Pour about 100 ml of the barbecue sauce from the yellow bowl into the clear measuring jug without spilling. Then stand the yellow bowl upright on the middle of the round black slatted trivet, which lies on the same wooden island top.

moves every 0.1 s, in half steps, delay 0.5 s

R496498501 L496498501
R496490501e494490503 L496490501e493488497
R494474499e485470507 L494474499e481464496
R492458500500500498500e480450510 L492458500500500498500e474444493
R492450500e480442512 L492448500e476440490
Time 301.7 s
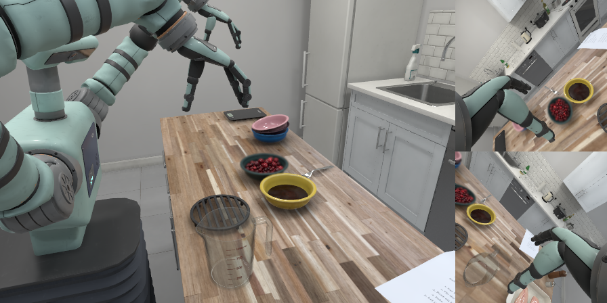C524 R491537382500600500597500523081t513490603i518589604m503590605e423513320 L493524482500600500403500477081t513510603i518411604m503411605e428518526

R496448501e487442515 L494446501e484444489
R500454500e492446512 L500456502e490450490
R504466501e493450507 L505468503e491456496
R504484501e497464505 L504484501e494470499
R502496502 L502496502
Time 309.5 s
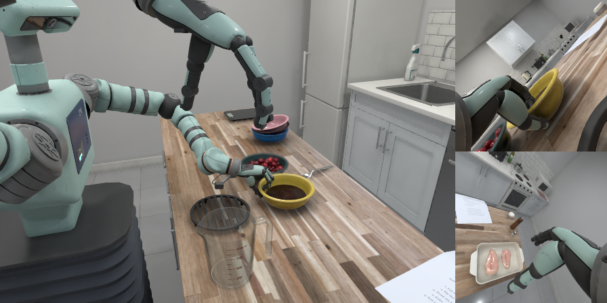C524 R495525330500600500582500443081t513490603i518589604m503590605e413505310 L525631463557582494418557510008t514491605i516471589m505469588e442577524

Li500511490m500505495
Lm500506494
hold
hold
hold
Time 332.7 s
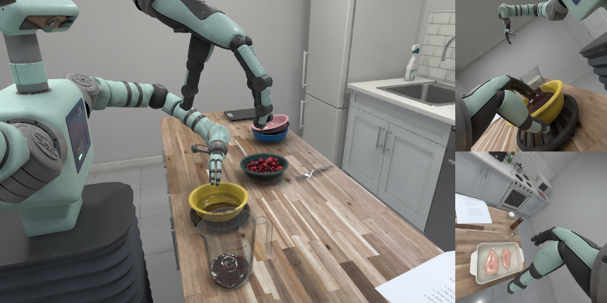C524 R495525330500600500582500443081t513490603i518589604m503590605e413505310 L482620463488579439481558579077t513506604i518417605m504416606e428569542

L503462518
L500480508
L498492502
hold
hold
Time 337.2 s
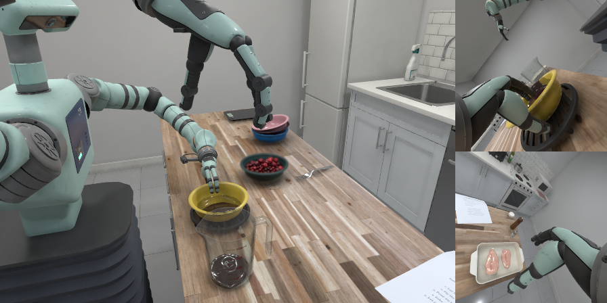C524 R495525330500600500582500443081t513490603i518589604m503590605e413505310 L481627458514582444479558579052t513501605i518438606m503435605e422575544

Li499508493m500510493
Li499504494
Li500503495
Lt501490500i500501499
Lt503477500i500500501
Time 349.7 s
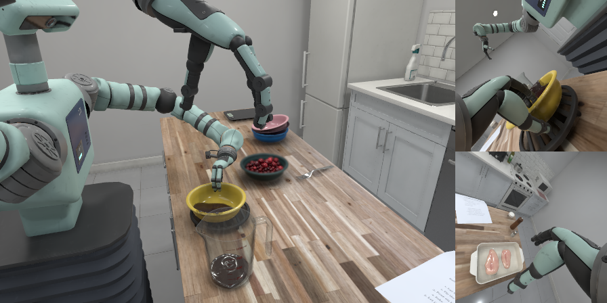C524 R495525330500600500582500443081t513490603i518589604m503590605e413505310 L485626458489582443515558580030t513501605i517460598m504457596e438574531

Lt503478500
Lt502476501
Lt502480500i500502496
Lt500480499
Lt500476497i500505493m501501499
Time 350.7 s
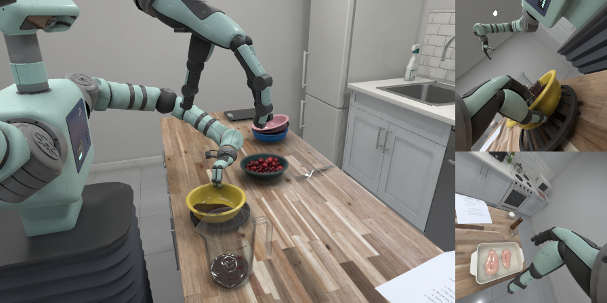C524 R495525330500600500582500443081t513490603i518589604m503590605e413505310 L485627458489582444515557580005t515484607i517467592m504467590e438574531

hold
hold
hold
hold
L496492501
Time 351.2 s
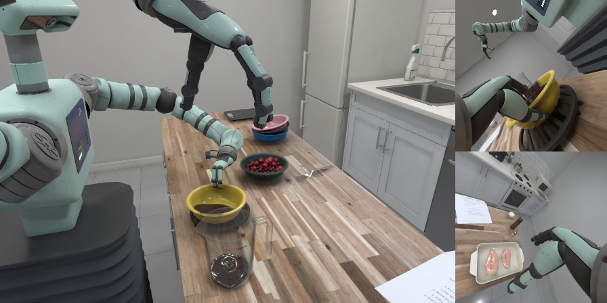C524 R495525330500600500582500443081t513490603i518589604m503590605e413505310 L485627458489582444515557581004t515482606i517466592m505466590e438573531

hold
hold
hold
Lt494484498i500509494m499499505
Lt496477496i500511492m499500505
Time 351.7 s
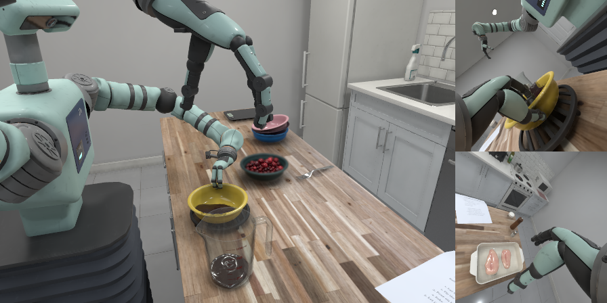C524 R495525330500600500582500443081t513490603i518589604m503590605e413505310 L485627458489582444515557581004t515482606i517466592m505467589e438573531

Lt496477496i501511491
Lt497477496i501512489m500500503
Lt497478496i500512489m500501500
Li498512488m500501497
hold
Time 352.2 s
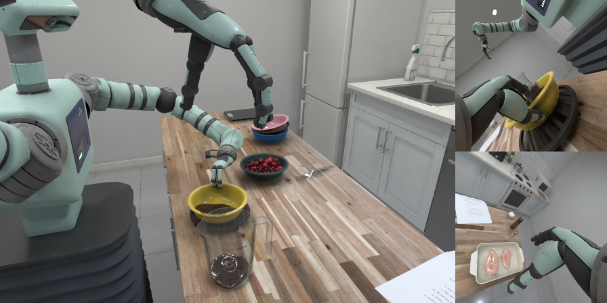C524 R495525330500600500582500443081t513490603i518589604m503590605e413505310 L485626458489582444515557581005t513483606i517466593m504466592e438573531

hold
hold
L498490502501500504500
L498486502502500508500
L498482500500500508500i500506495
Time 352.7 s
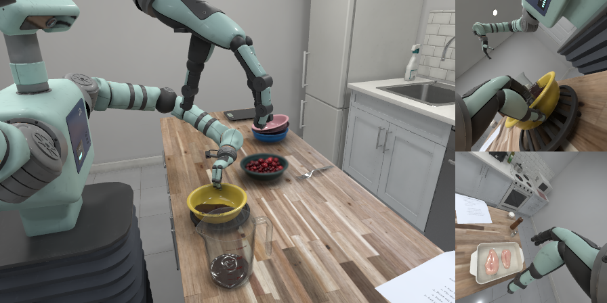C524 R495525330500600500582500443081t513490603i518589604m503590605e413505310 L485626458489582444515557581004t513483607i517466593m504466594e438573531

L498478500499500506500i500510490m501501497
L498478502499500504500t499478496i501512488m501503496
L498478502t499479497i500512489m501504495
L496480501m502506494
L496484501i499512488m501508492
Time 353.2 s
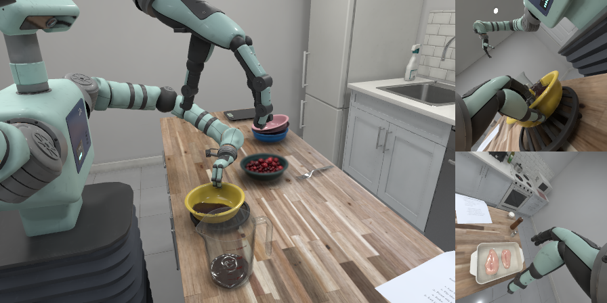C524 R495525330500600500582500443081t513490603i518589604m503590605e413505310 L485625458486582445513557582005t512483607i517466593m504466593e439572531

L498490502496500501500
hold
hold
hold
hold
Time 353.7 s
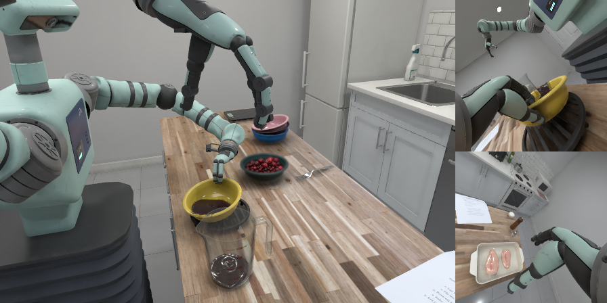C524 R495525330500600500582500443081t513490603i518589604m503590605e413505310 L485621458484582445511557582007t509485607i517466593m504464593e439570532

hold
L496498501
hold
hold
hold
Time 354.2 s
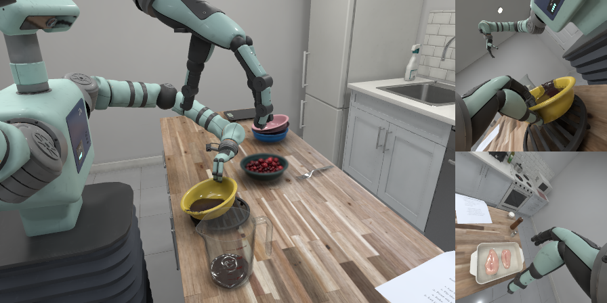C524 R495525330500600500582500443081t513490603i518589604m503590605e413505310 L485621458484582445511557581007t506486607i517469591m504465593e439570532

hold
hold
L496502501
L496508501
L496512501
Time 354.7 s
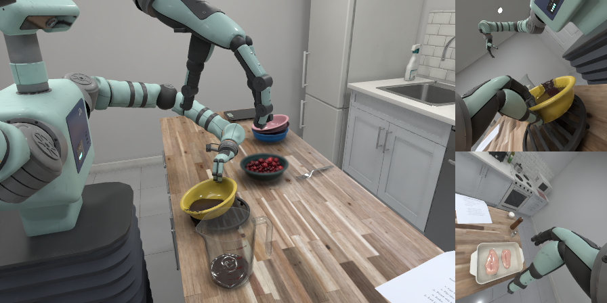C524 R495525330500600500582500443081t513490603i518589604m503590605e413505310 L485621458484582445511557581007t506486607i517469590m504465592e439570532

L496514501
L496512501
L498508500500500500500
L498506500
L498502500
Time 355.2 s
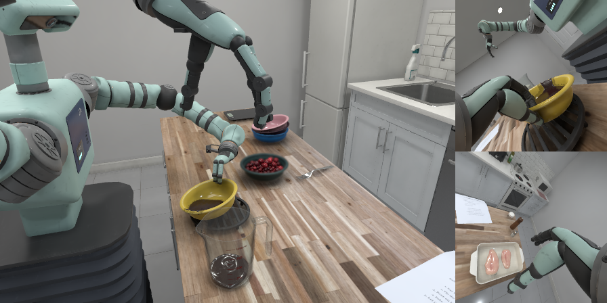C524 R495525330500600500582500443081t513490603i518589604m503590605e413505310 L485623458483581444511558581006t507486607i517470590m504466592e439571531

hold
hold
hold
hold
Lt498487499i500503498m500501498
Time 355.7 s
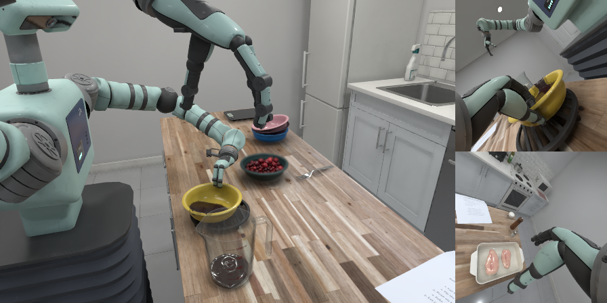C524 R495525330500600500582500443081t513490603i518589604m503590605e413505310 L485626458483581445511557581006t510486607i517469590m505467591e439573530

Lt496507497i499505496m499502496
Li499507494m499503494
Li499510491m499504493
Lt498504498i499509490m500503495
Li500507492m501500501
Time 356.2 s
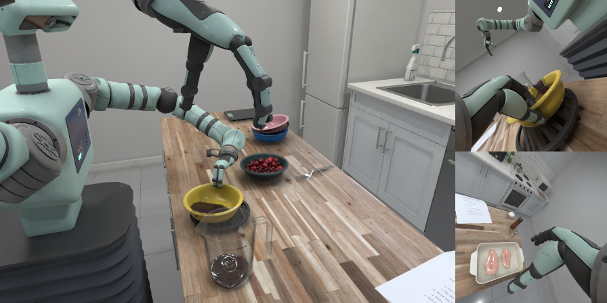C524 R495525330500600500582500443081t513490603i518589604m503590605e413505310 L485626458483582445511557581006t510486607i517469590m505467590e439573530

Lt499498499i500504496m501498504
hold
hold
hold
hold
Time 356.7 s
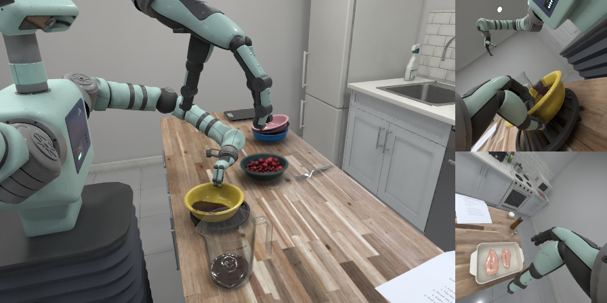C524 R495525330500600500582500443081t513490603i518589604m503590605e413505310 L485626458483582445511557581010t506495604i516475585m504471583e439573530

hold
Lt509503502i500497506m500494508
Lt505500501i501488511m499487511
Lt504498500i501487511m500486510
Lt504500500i500486510m499485509
